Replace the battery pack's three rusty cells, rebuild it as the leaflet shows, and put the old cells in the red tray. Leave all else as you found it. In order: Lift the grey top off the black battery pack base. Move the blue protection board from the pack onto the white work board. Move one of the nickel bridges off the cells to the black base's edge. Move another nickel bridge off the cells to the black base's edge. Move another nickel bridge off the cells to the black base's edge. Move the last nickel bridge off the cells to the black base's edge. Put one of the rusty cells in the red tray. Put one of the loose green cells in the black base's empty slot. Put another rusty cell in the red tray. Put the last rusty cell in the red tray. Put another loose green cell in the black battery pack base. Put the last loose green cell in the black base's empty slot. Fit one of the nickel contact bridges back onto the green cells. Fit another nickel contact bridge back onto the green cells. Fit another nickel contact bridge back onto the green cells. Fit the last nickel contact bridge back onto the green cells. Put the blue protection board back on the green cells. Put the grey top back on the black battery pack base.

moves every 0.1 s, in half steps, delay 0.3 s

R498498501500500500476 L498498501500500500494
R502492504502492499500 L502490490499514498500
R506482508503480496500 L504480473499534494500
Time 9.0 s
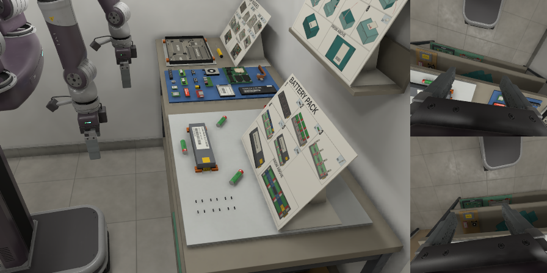C537 R424656442500600500476500597094e405532445 L433646525500600500476500597094e393532532

R512474510503470494500 L508476455497552490500
R513472511506464494500 L510478442496566488500
R516472512508460494500 L513482436493574488500
R516472514508458494500 L513482434493576488500
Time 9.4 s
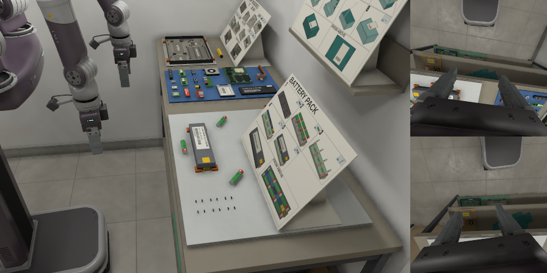C537 R425653443502600502465499594070e403530446 L434643520504600499497501600088e391530530

R519470515507458492500 L513484434492574489500
R517470516507458492500 L511482435492574489500
R517470516508456494500 L510484434490576490500
R517470516508456494500 L508484434488576490500
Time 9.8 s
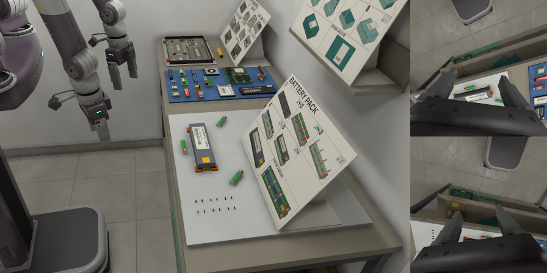C537 R429648446505600508439497579070e397527446 L438639506510599491549503587088e389530525

R517468516508456494500 L508484434487574493500
R516470517508456494500 L508482434487574493500
R515472515507458492500 L507482433486574494500
R514474513507462492500 L505484434486574494500
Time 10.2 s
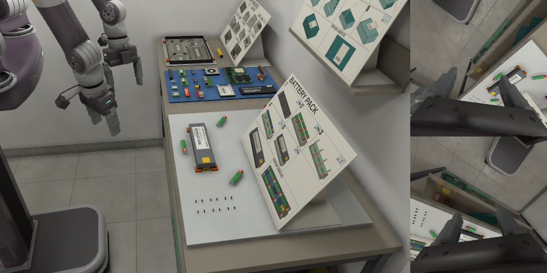C537 R433642449506599515417497556070e393526446 L440636492508598480587503549088e389531522

R513476511508466494500 L505490441486568496500
R511480512506470494500 L503498451487560498500
R507486510504478495500 L501502468490540498500
L500502487
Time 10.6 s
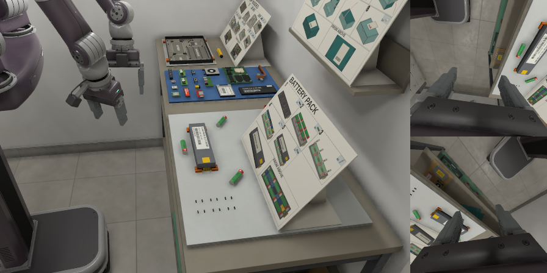C537 R437636451506597522405499530070e392525446 L442633478498595470600501498088e393536518

hold
R495498503500500500500
L496498502500500500500
hold
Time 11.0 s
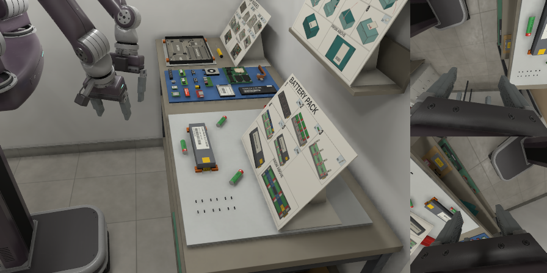C537 R438635452505597524402500520070e391525446 L443634474493594467598500480088e395539517

hold
R496498502
hold
hold
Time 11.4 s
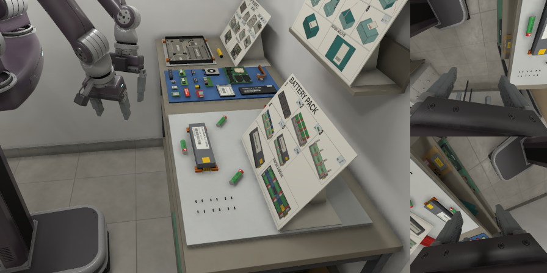C537 R438635452505597524402500520070e392525446 L442634474493594467598500480088e395540516

hold
B501499501
B504494505
B509485512
B516475520
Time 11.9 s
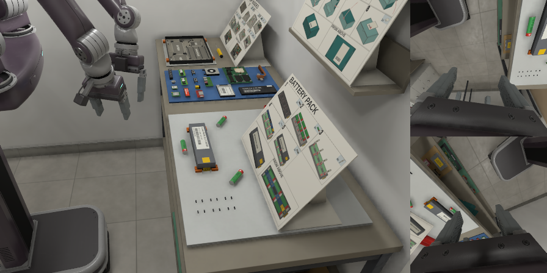C537 R438635452505597524402500520070e392525446 L442634474493594467598500480088e395540516

B522465528
B528457535
B532451541
L502500499 B536447545
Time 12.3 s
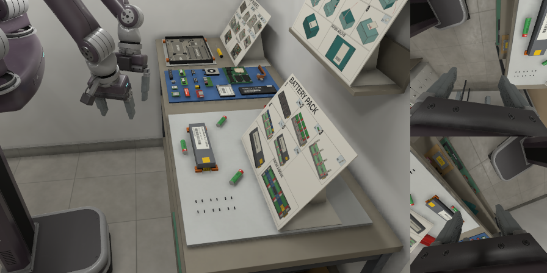C537 R445634451505597524401501516070e402525441 L448633473495594466599500484088e402540512

B538444547
B538443547
B537444546
B535447544
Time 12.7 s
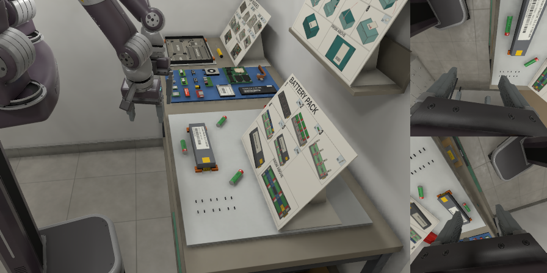C537 R468635448501597525400500504070e428525433 L469634470499594466600500496088e418540503

B532453539
B527460533
B521468527
B514476520
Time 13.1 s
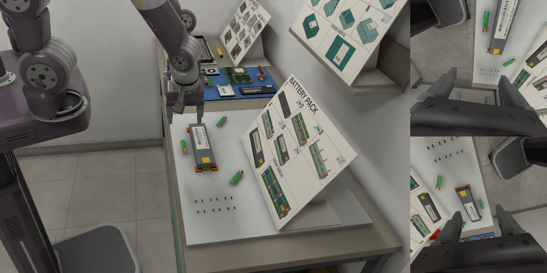C537 R494635447498597525400500491070e454525428 L492634469503594466600500509088e436539497

B508487511
hold
hold
hold
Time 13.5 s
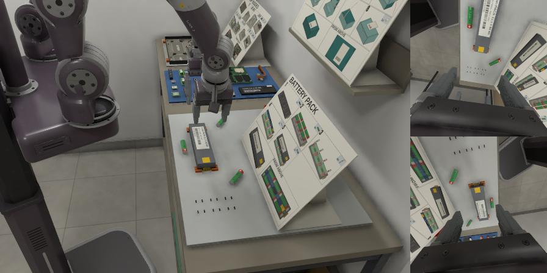C537 R508635449496597524401500484070e466525427 L504634471505594466599500516088e444539494

hold
hold
hold
hold
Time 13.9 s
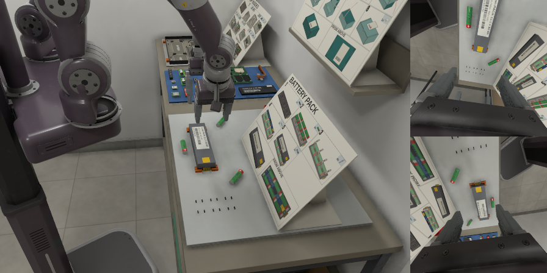C537 R507634450497597524401501484070e467525427 L504634472506594466599500516088e445539494

hold
hold
hold
hold
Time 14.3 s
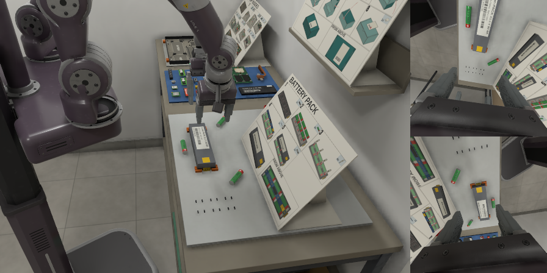C537 R508635449496597525401500484070e467525427 L505634471505594466599500516088e445539494

R498504501e500506500 L498504501e500508500
R497516499e500518500 L497516499e500518500
R496528500e500532500 L496528500e500532500
R498538501e500542500 L496540500e500542500
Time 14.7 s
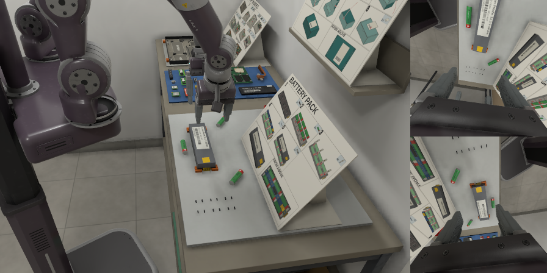C537 R508635449496597525401500484070e467525427 L504634471505594466599500516088e445540494

R496550502e503550501 L496550502e503550501
R498556501e507552501 L498556501e504552500
R497550499e505548502 L498550501e503550501
R497546499e502546499 L498546501e502548499
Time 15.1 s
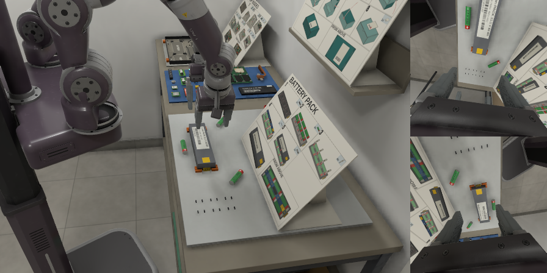C537 R508642449496597525401500484070e467534427 L504641471505594466599500516088e445548494

R496542500e500546500 L496542500e500546500
R496542502e500546500 L496542500e500546500
R498544501e501548502 L498544501e502548499
R498544501e500548500 L498546501e502548499
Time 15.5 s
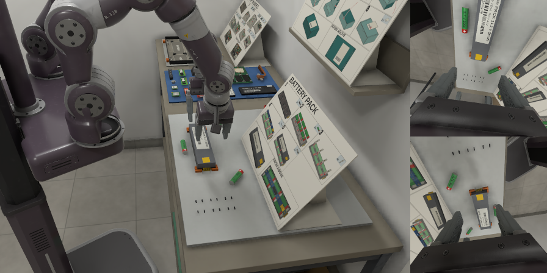C537 R508653449496597525401500484070e468544427 L504652471505594466599500516088e445558494

R498544501e500546500 L498546501e500548500
R498544501e500546500 L497542499e500546500
R496542500e500546500 L496540500e500544500
R496540500e500544500 L496540502e500544500
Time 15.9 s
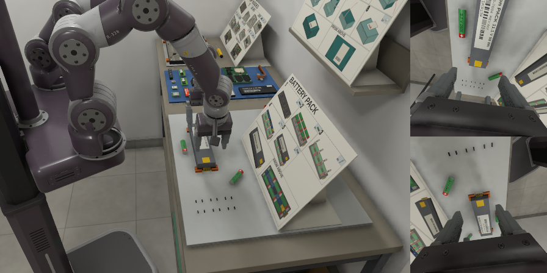C537 R508663449496597525401500484070e468553427 L504662471505594466599500516088e445568494

R497540499e500544500 L498542501e500544500
R498536501e497542499 L498538501e500542500
R498526501e495534498 L497526499e496534500
R498512501e496520500 L497512499
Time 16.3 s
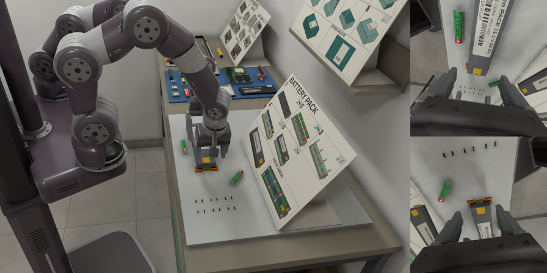C537 R508672449496597525401500484070e468563427 L504671471505594466599500516088e445577494

hold
hold
hold
hold
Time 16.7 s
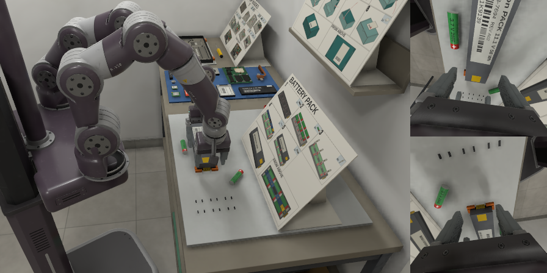C537 R508677449496597525401500484070e466567427 L504676471505594466599500516088e445582494

R496504502500500500460 L496502502
R492520511500500500460 L496512500
R488536520500502500460 L497522499500502500500
R492544515500502500469 L497530499
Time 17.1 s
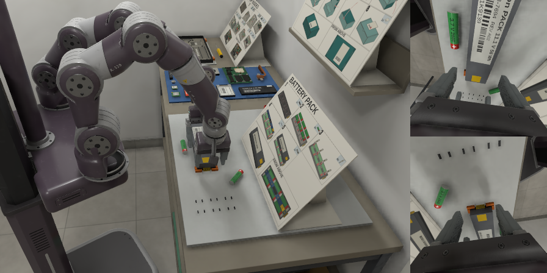C537 R508677449496597525401500484070e467567427 L504676471505594466599500516088e445582494

R497542506 L498532501
R498532501 L497530499499500498500
R496522500499500498500 L496526500
R497516499 L496516500
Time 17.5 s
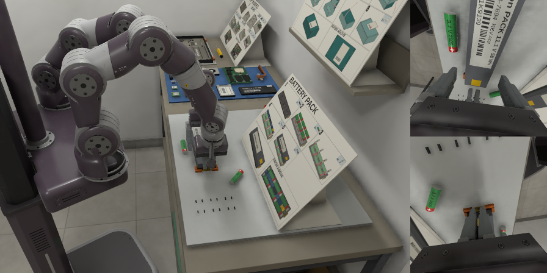C537 R507684452496597524401500485000e471572429 L504681471505594466599500516088e447585494

R497514499
R497514499
L501500502500500500460
L501500502500500500460
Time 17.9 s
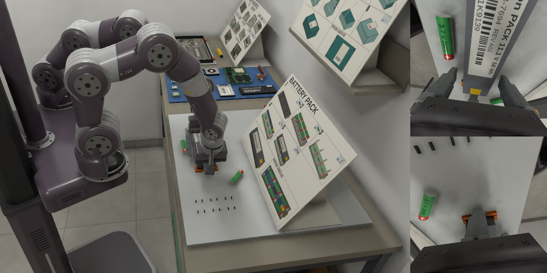C537 R507689452496597524401500484000e473574430 L504686471505594466599500516088e448587494

L500498500500500500460
L497498499500500500490
L497498499500500500490
L498498501500500500490
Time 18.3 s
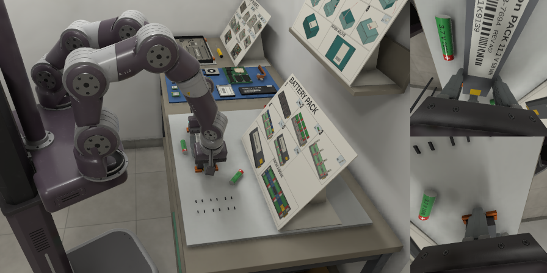C537 R507689452496597525401500484000e473574430 L504686471506594466599500516059e448587494

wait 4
L497494499
L497490499
L497486499
L498488501
L501490502
L500488500
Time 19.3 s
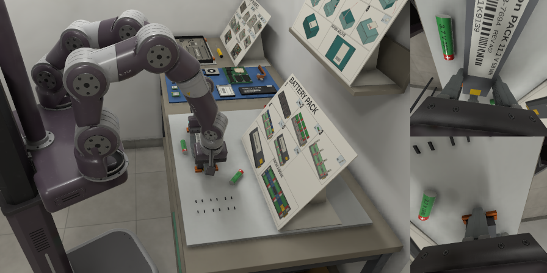C537 R507689452496597525401500484000e473574430 L504685471506594466599500516059e447587494

L500482500
L500476500
L500474500
L500474500
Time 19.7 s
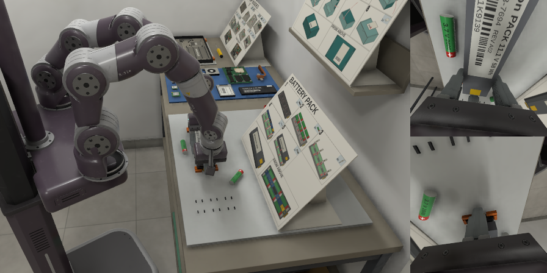C537 R507689452496597525401500484000e473574430 L504682471506594466599500516059e446585494

L500482500
hold
hold
hold
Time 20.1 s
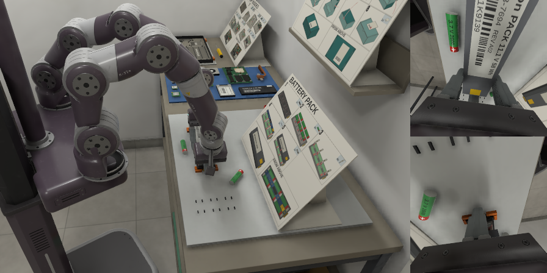C537 R507689452496597525401500484000e473574430 L504677471506594466599500516059e445582494

R497500499 L491488521
R497486499 L482478546
R498472501 L472478574
R496466502 L460486591
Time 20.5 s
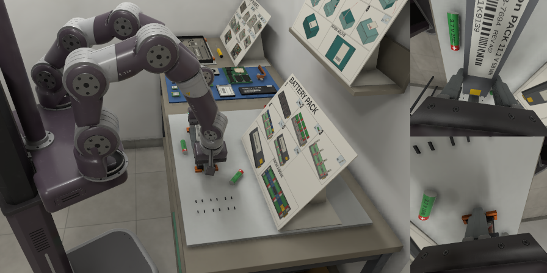C537 R507689452496597525401500484000e473574430 L503676472506594466599500516059e444582495

R496476500 L454492601
L457494602
L458496604
R499498503500500500528 L457496602
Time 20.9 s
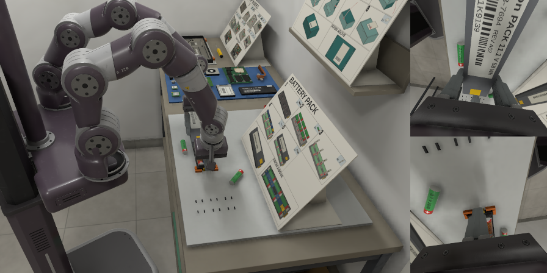C537 R506683452496597524401500485000e470571429 L497673490506594465599499516059e439576504

R495484521496500500500 L457496602
R491472543490500498500 L455498603
R486474571485500497500 L456496605
R481486592480500497500 L458496604
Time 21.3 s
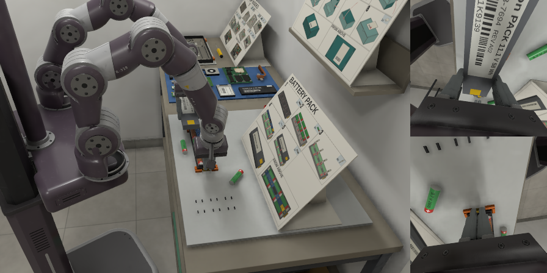C537 R506682454496597523401500485028e469570430 L488673511506594466599499516059e434574515

R481494601478500498500 L460498603
R482498598480500497500 L460502599
R485510583485500497500 L466510581
R487522561488500499500 L476518556
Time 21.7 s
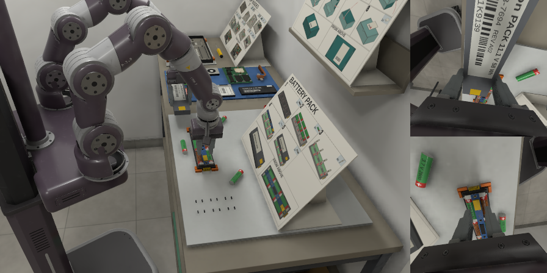C537 R504679471498600509401500485028e467568442 L480672532506594465599499516059e430574526

R492530532 L486516528
R496532509
R499520498502500499500
hold
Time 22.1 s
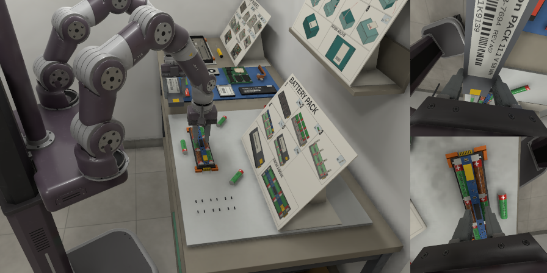C537 R501683484500600499401500485028e468572453 L474675545506594466599500516059e428577533

hold
hold
hold
hold
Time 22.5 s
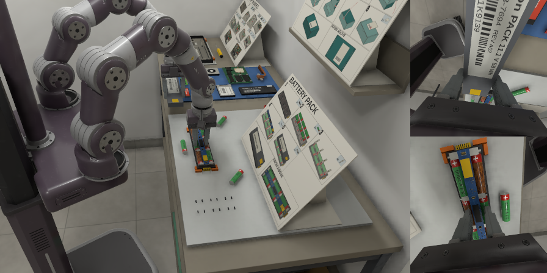C537 R501685484500600500401500485028e469574454 L474675545506594466599500516059e428577533

L499496498
R500500496
hold
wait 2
R501498497
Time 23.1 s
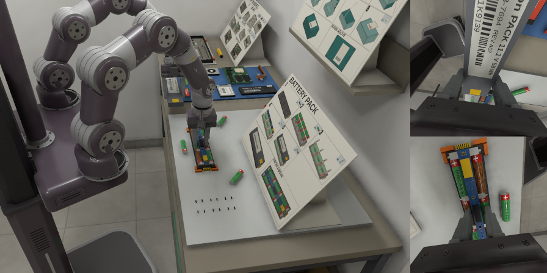C537 R502685484500600500401500485028e469574454 L474675545506594466599500516059e428576533

R503498496500498500500
hold
hold
hold
